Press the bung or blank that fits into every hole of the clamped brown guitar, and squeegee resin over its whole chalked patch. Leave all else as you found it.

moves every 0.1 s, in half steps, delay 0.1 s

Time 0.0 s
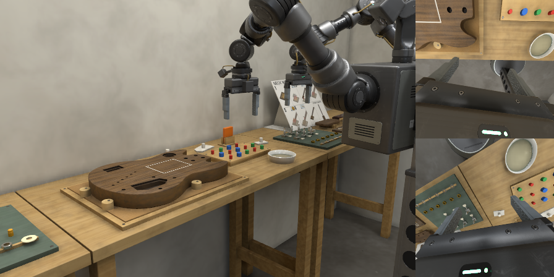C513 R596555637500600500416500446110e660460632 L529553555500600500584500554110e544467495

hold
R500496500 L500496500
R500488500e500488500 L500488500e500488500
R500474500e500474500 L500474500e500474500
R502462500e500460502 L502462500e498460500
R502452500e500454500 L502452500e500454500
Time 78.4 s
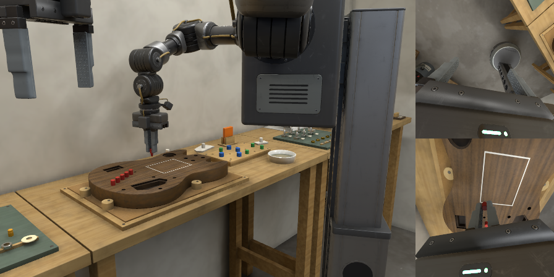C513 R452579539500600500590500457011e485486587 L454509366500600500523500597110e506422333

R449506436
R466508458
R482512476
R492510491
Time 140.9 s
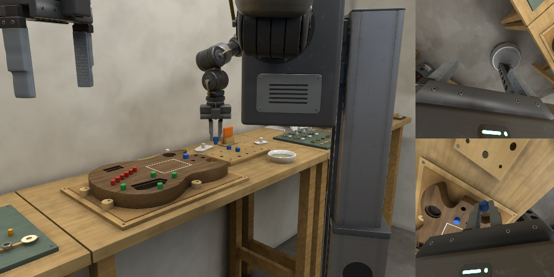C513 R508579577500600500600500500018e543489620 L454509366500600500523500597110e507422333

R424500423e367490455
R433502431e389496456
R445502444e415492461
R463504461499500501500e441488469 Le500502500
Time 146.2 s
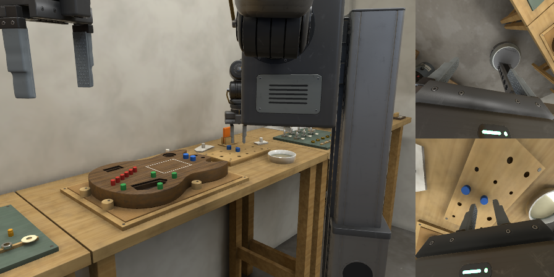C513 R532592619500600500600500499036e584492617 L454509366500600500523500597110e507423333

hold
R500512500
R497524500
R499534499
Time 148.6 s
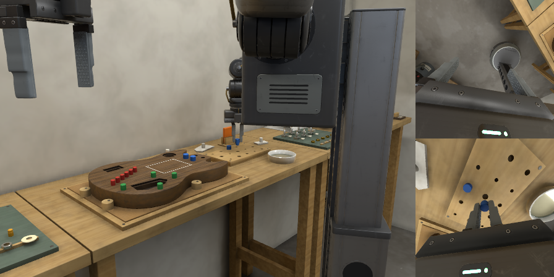C513 R531589618500600500600500499018e584491618 L454509366500600500523500597110e507423333

R435446429
R426466419
R423486413
R423494413
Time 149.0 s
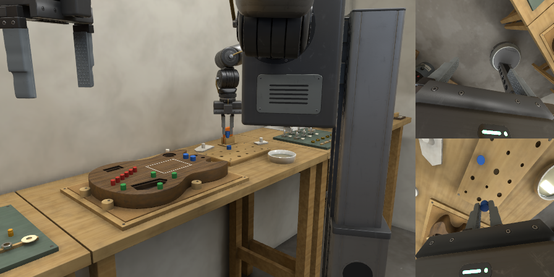C513 R518579604500600500600500499018e574490620 L454509366500600500523500597110e507423333

R425498412
R425500412e370488498
R425500415e369490490
R427500418e374492481
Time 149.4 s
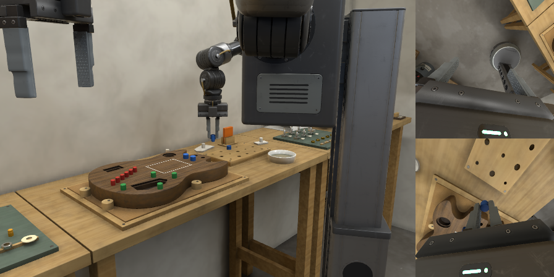C513 R503579587500600500600500499018e550488621 L454509366500600500523500597110e506422333

R436500428e394496476
R448500442e412498476
R464502460e440498481
R477506475
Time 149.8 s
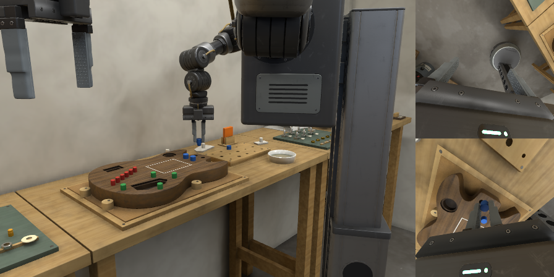C513 R491579574500600500600500499018e528486617 L454509366500600500523500597110e506422333

R489504488
R496502496
hold
hold
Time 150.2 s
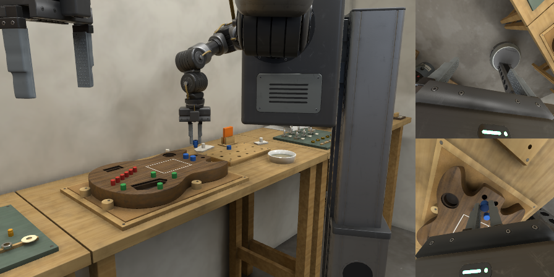C513 R489580571500600500600500499018e523487615 L454509366500600500523500597110e506422333

hold
R501518501
R501536501
R501542501
R500534500
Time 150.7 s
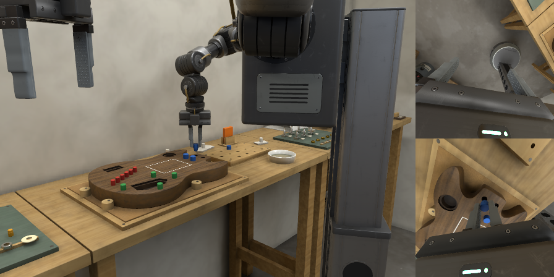C513 R489583571500600500600500499018e522489615 L454509366500600500523500597110e506422333

R500526500501500501500
R500524500
R500522500
R501526501
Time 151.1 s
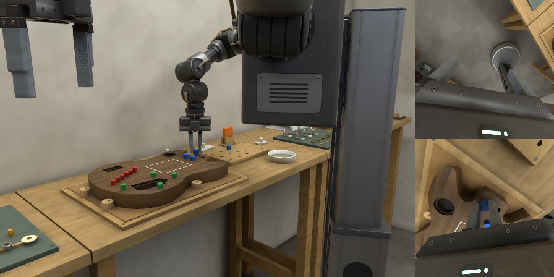C513 R489589571499600501600501500018e522492614 L454509366500600500523500597110e506422333

R501530501
R501534501
hold
hold
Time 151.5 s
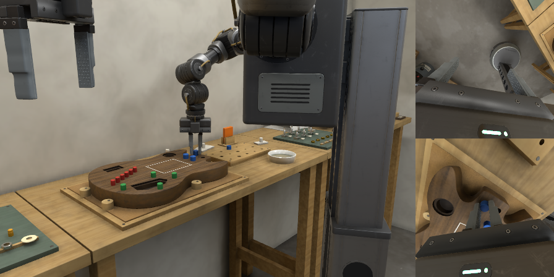C513 R489590571499600501600501499018e521493614 L455509365500600500523500597110e506422333

hold
hold
R501510501
R503500500
R501498499
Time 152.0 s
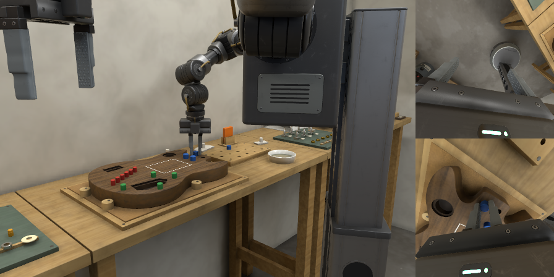C513 R489590571499600501600501500018e521493614 L455509365500600500523500597110e506422333

R501496499499500499510
hold
hold
R500500500
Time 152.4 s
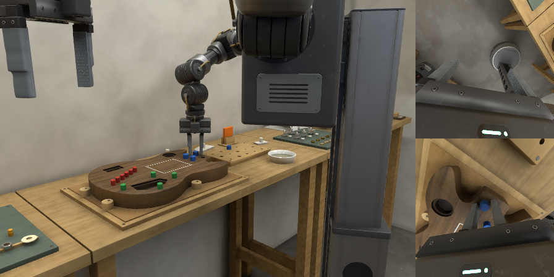C513 R489590571500600500600500499028e521493614 L454509366500600500523500597110e506422333

R500498503
R500484503501500499500
R502468506503500500500
R514462522
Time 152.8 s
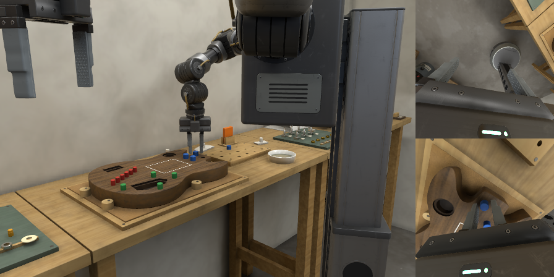C513 R489588572500600501600500499028e522492614 L454509366500600500523500597110e506422333

R530466546500500500508
R544476571e589480528
R553488587
R555496593
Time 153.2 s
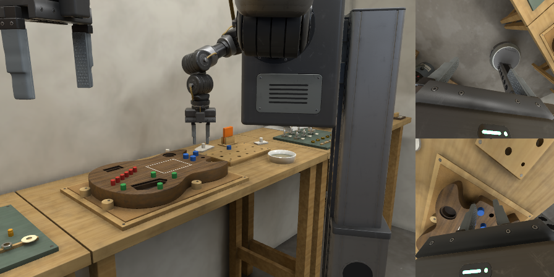C513 R495582581500600501600500499036e532488618 L454509366500600500523500597110e506422333

R557498594
R557500594
R557500594
R557502594
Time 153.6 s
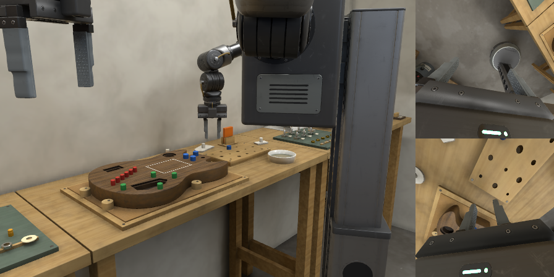C513 R506582600500600501600500499036e554488621 L454509366500600500523500597110e507423333

R557504594
R556512594
R553520590500500500500
R544530574
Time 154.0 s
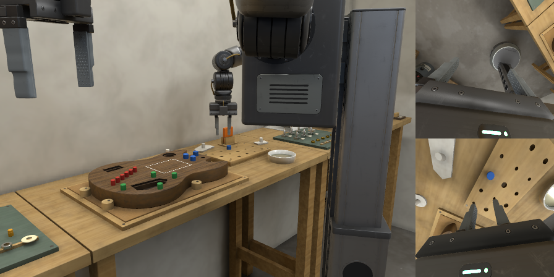C513 R517583618500600500600500499036e571489620 L454509366500600500523500597110e507423333

R532538554
R519540531
R508534515
R501520504
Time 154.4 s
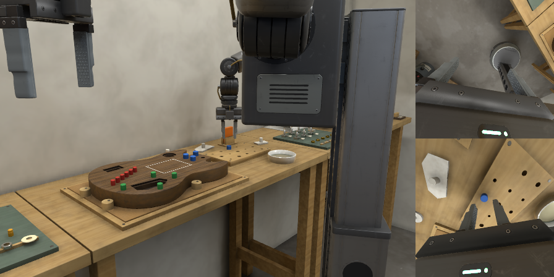C513 R523590628500600500600500500036e575490620 L454509366500600500523500597110e507423333

R500508500
hold
hold
R499512499
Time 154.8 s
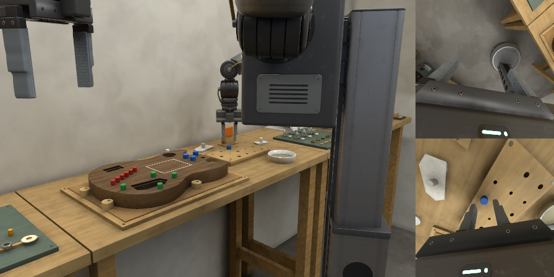C513 R523592628500600500600500500036e574490620 L454509366500600500523500597110e507423333

R499526499
R499536499
R499536501
R500528500
